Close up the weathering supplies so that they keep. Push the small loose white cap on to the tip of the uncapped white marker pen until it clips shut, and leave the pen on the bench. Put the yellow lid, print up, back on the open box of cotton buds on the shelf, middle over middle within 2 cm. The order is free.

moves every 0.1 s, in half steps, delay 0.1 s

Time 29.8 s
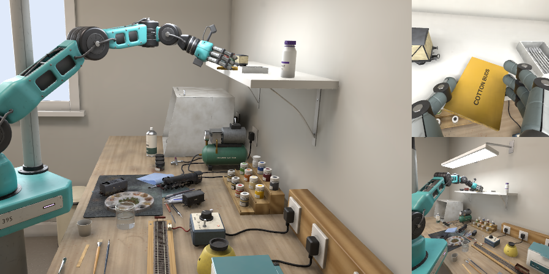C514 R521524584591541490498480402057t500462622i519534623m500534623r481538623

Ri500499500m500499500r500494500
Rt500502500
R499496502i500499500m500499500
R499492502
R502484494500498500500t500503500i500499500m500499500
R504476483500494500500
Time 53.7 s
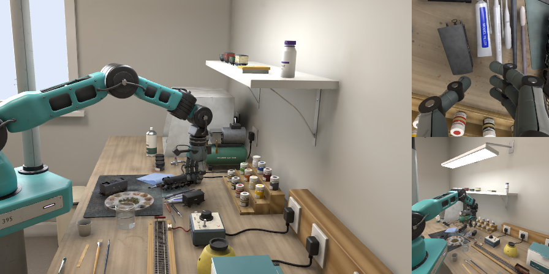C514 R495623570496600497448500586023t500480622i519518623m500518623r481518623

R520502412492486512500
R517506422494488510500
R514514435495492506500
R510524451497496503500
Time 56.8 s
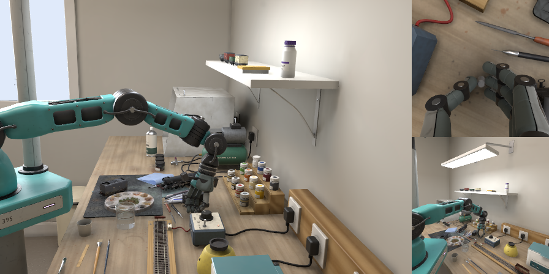C514 R495639541474595480439500579009t500489621i519510623m500512623r481510622

Rm500497499
hold
hold
R500500497508500488500
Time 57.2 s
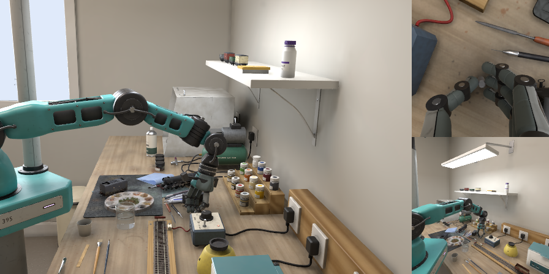C514 R495639541474595480439500579008t500490621i519509622m500512623r481509622

R497498495517500477500
R493494496521500473500
R493496496521500473500
R493498496522500474500
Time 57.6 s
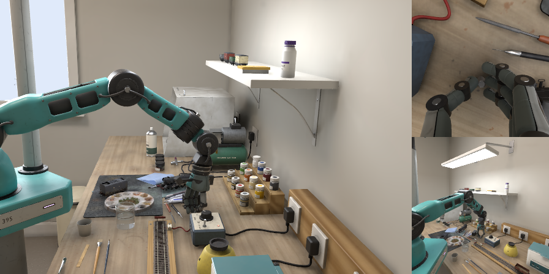C514 R494639540493600493439501579008t500490621i519509622m500512623r481509622

R494500495522500474500
R495500496521500473500
R497500495522500471500
R494502495522500471500
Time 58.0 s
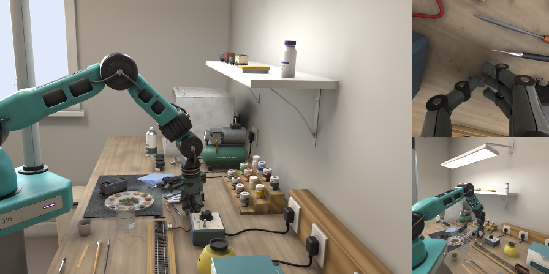C514 R493639540513599510439500579008t500490621i519509622m500512623r481509622

R494504495521500473500t500501500
R494504495521498473500
R497504495519500474500
R497502497512500484500
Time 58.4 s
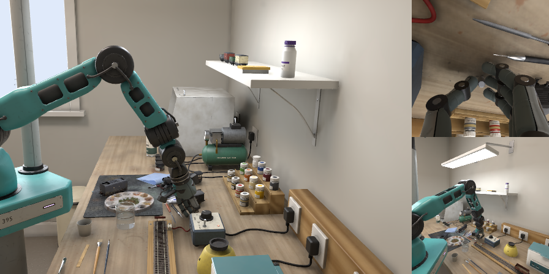C514 R492639539532591525439500579008t500489622i519509622m500512623r481509622

hold
hold
R501502498500500500500
hold
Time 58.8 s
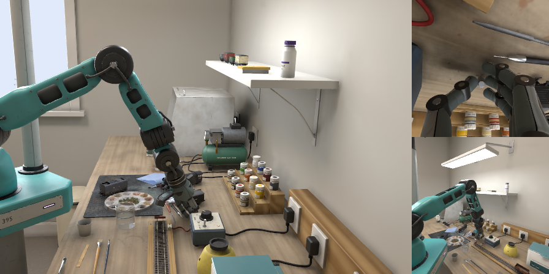C514 R492640539535590526439500579008t500489622i519509622m500512623r481509622

R500502500
R497502500
R498502499
R498502499m500497499
hold
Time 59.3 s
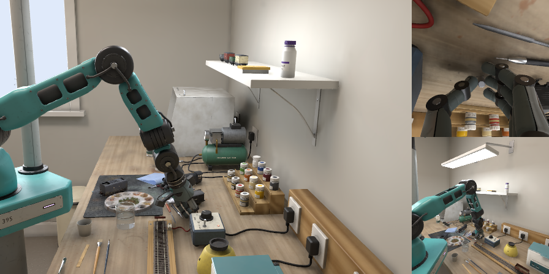C514 R492640539535590526439500579008t500489622i519509622m500512623r481509622

hold
Rm500498499
Rt500501500m500499500
Rt500499500m500501500
Ri500501500r500501500
Rt500499500i500502500m500501500r500502500
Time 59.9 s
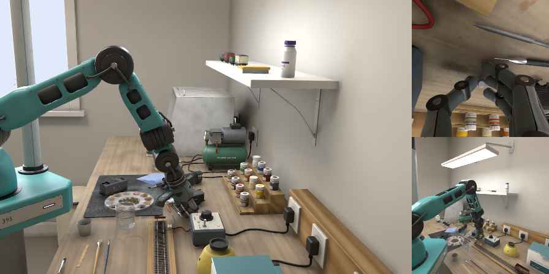C514 R491640539535590526439500579009t500489622i519509622m500513623r481509622

Rt500498500m500501500
Rt500496500i500505501m500503500r500504500
Rt500495500i500507501m500504500r500504500
Ri500508501m500503500
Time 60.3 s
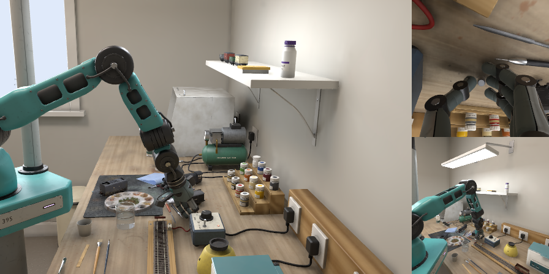C514 R491640538535590526439500579014t500486622i519510621m500515623r481512622

Ri500508501m500501500r500502500
hold
Ri500505501
hold
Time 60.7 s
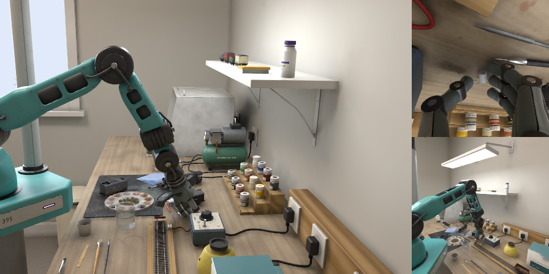C514 R491640538535590526439500579019t500483622i519516622m500517623r481514622

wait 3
R502500501i500502502
R503494503497500503500
R503488503493500508500
R505482504491500511500t500499500i500499500r500501500
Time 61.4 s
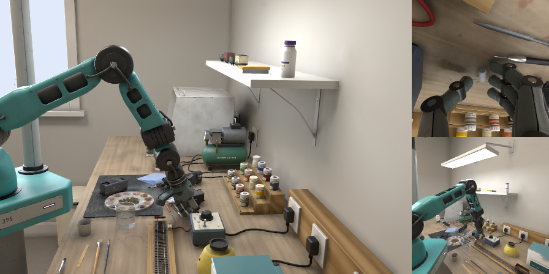C514 R492639539532592524439500579019t500483622i519518623m500517623r481515622

R506478505491500513500
R507478504492500512500r500502501
R503482503493500508500
R502490501496502505500
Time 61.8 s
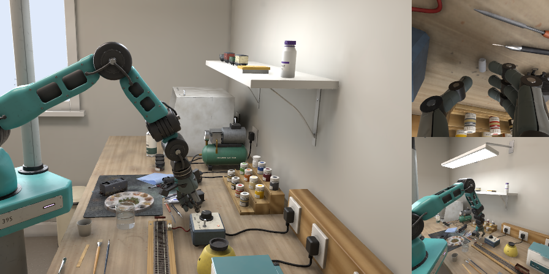C514 R493634539524595519439500579020t500482622i519517623m500517623r481516623

hold
hold
hold
R500480506493498508500
R501456517490498515500
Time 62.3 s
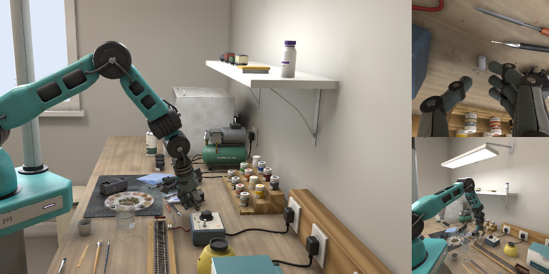C514 R493634539523596517440500580020t500482622i519517623m500517623r481517623

R500448540487502518500
R499454562486506520500
R498470588488510516500
R498488601492514512500
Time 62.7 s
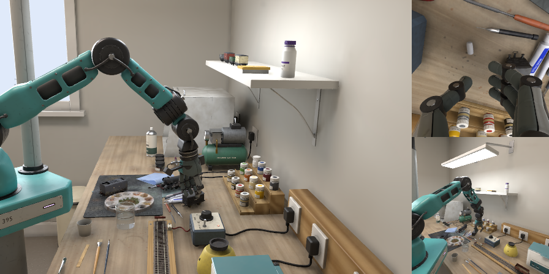C514 R493623550510599507441500581020t500482622i519517623m500517623r481516623

R496498602494512510500
R496500594495512509500
R496504584496512507500
R497506574496510507500
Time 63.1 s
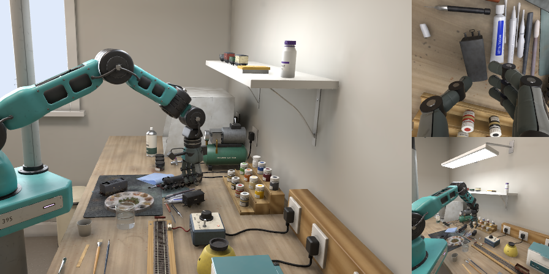C514 R492623571503600502450500586020t500482622i519517623m500517623r481517623

R497516558496506505500
R498526543499504502500
R501530527
R501528514
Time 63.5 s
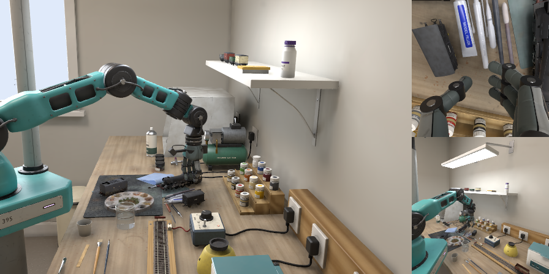C514 R491627583500600499454500589020t500482622i519517623m500517623r481517623

R499516507
hold
R500500500
hold
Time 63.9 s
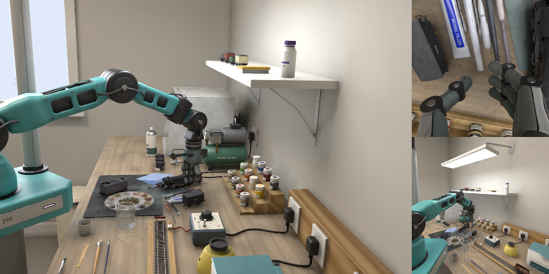C514 R491630584500600500454500589020t500482622i519517623m500517623r481517623

R500504500
R498520499
R498538496
R498544496
R498540499
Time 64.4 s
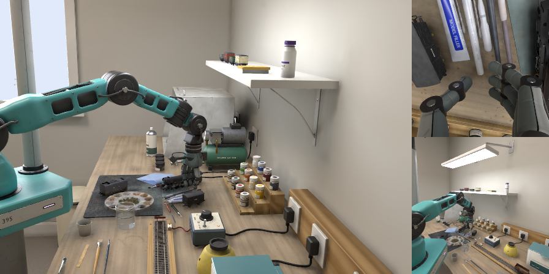C514 R491635584500600500454500589020t500482622i519517623m500517623r481517623

R500532500
R500522500
R500510500
R500504500
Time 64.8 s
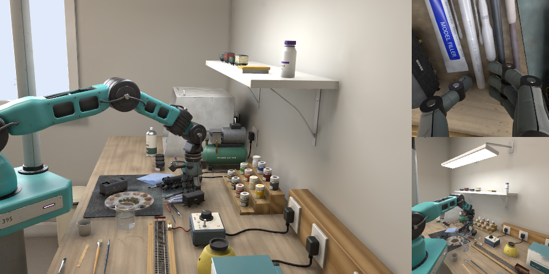C514 R491641583500600500454500589020t500482622i519517623m500517623r481517623

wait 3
R500502500
hold
R500504500
hold
R500504500
hold
hold
Rt500503500i500497500m500497500r500496500
Rt500505500i500495500m500495500r500495500
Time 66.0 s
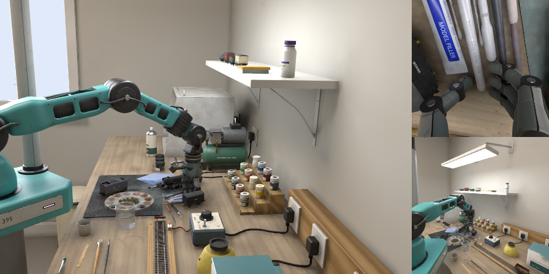C514 R491642583500600500454500589019t500482622i519516623m500516623r481516623

Rr500495500
Rt500505500i500495500m500495500r500495500
Rt500505500i500495500m500495500r500495500
R499502502t500505500i500495500m500495500r500495500
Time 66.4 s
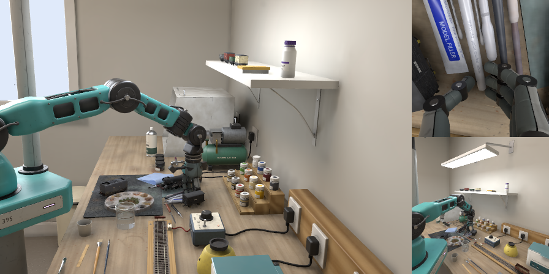C514 R491642583500600500454500589009t500486622i519511623m500510623r481510623

Rt500505500i500495500m500495500r500495500
R499504502t500501500i500495500m500500499r500494500
Rt500500499i500497500m500500499
Rt500505498i500499499m500497499r500499499
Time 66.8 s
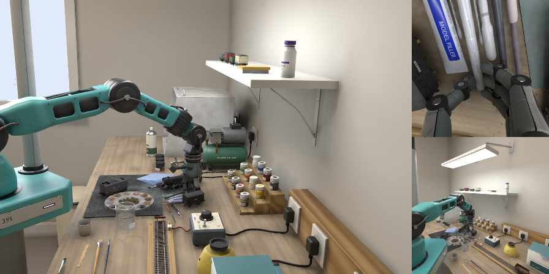C514 R491642584500600500454500589008t500487622i519507624m500510623r481504624

Rt500508497i500499499m500495499
R500502500
Ri500498499
Rr500499500
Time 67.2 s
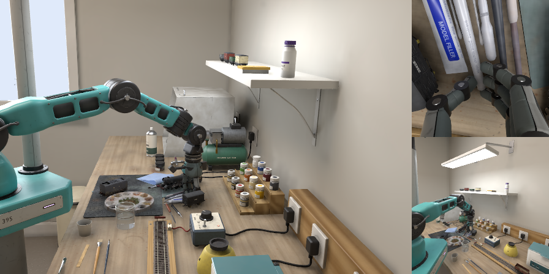C514 R491642584500600500454500589006t500489622i519507623m500509624r481505623

hold
hold
R500504500
R500506500
R498508499t500505498
Rr500500499
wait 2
R500504500
R500500500
R500494500
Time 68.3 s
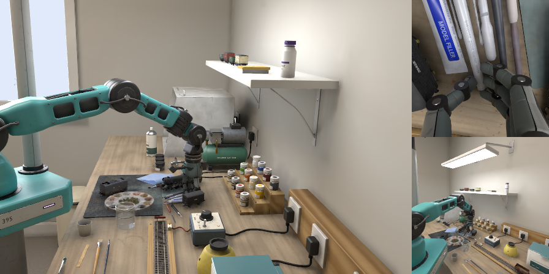C514 R491642584500600500454500589006t500489622i519507623m500509624r481505622

R500486500m500495498r500501501
R500474500m500494498
R498466499r500499500
R498452499
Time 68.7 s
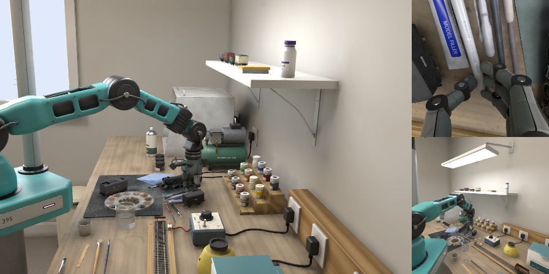C514 R491637583500600500454500589006t500489622i519507623m500509624r481505623

R501442496
R505442475500502500500
R509452450
R512474431
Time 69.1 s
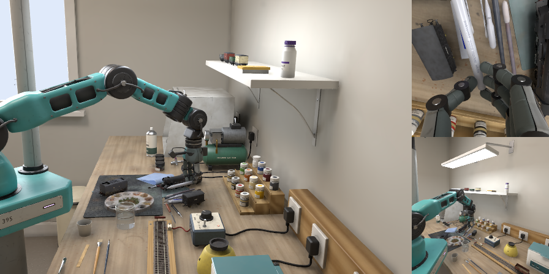C514 R492625578500600500454500589006t500489622i519507623m500509624r481505623

R513496424500502500500
R513506427
R512506434
R510506443500502500500
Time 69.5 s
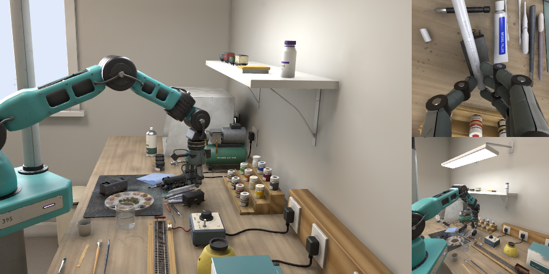C514 R494625562500600500455500589006t500489622i519507623m500509624r481505623

R508504451
R506502463
R504502471
R503502484
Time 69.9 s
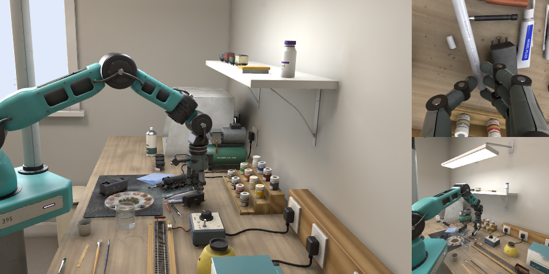C514 R496626553500600500456500590006t500489622i519507623m500509624r481505623

hold
R500500500
hold
R502500501
R519500506503500497500
R539500510504500493500
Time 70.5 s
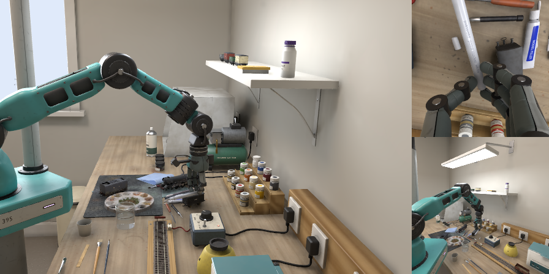C514 R496626553500600501456500590006t500489622i519507623m500509624r481505623

R558498515505500491500
R568498519506500490500
R571502519509500487500
R567506518509500487500
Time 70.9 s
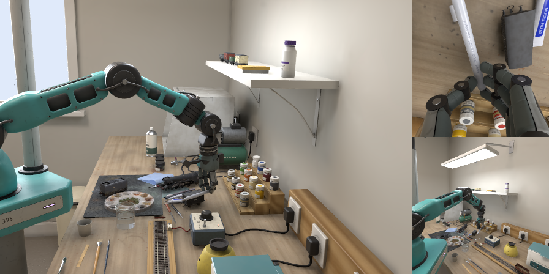C514 R510625557508600505456499590006t500489622i519507623m500509624r481505623

R548522512
R528540508
R512544505
R503538500
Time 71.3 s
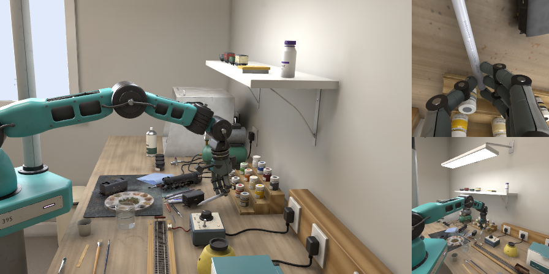C514 R519632559512599508456498590006t500489622i519507623m500509624r481505623

R498528499499500502500
R497522497
R496514499500500503500
R497506497499500504500
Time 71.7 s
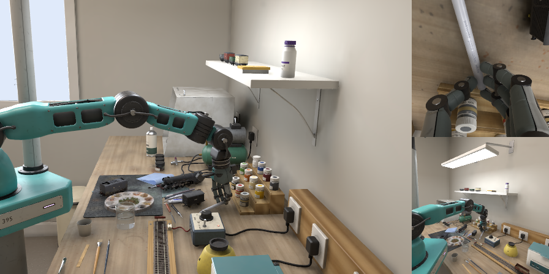C514 R518637559511599507456498590006t500489622i519507623m500509624r481505623

R495504496496500505500
R491506495496500505500
R490506494496500505500
R488506492495500506500
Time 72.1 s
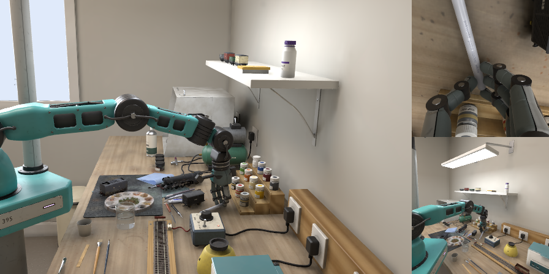C514 R517639558507600505456499590006t500489622i519507623m500509624r481505623

R488508492495500506500
R489508491496500507500
R488508492496500507500
R488506492495500506500
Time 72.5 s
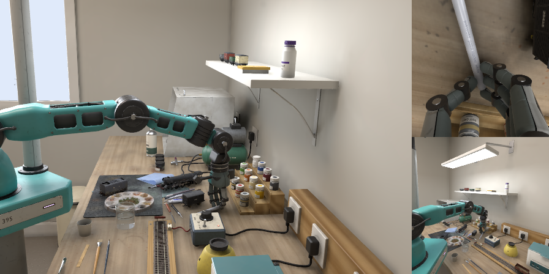C514 R514640556502600502456499590006t500489622i519507623m500509624r481505623

R490506494
R494506495497500503500
R497504497
hold
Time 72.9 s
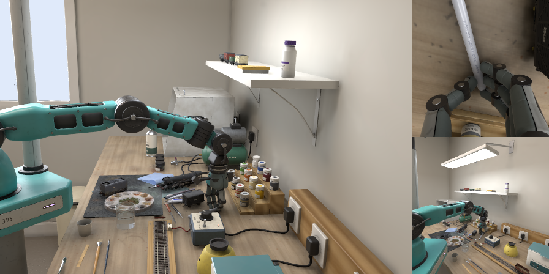C514 R513641555499600499456500590006t500489622i519507623m500509624r481505623

hold
Rt500503499i500499500m500495498
Rt500501500m500498500
Rt500499500i500501500m500501500r500501500
hold
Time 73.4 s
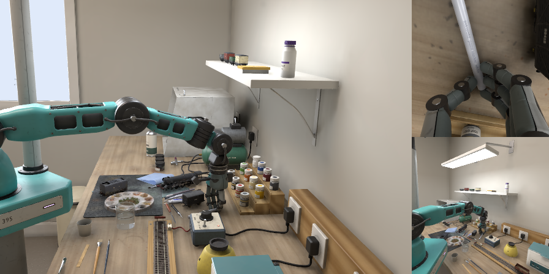C514 R512642555499600499456501590007t500488622i519507623m500510624r481505623

Rt500499500i500501500m500501500r500502500
Rt500499500i500502500m500501500r500502500
Rt500497500i500504500m500503500r500504500
Rt500493499i500508500m500508499r500509500
